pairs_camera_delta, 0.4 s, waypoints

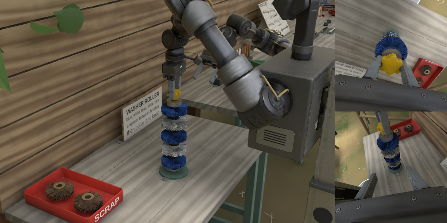R 145 -135 1698, -48 83 -28, -78 -26 57, 70. L 25 -69 1567, -1 91 41, -39 37 -84, 44. Camera 914, 0 -91 -41

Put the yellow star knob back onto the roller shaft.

R: position x=-1 y=+0 z=+0 rotation rx=-0.1 ry=-0.1 rz=+0.2 | L: position x=+0 y=+1 z=+1 rotation rx=+0.0 ry=+0.4 rz=+0.2 grip=+16
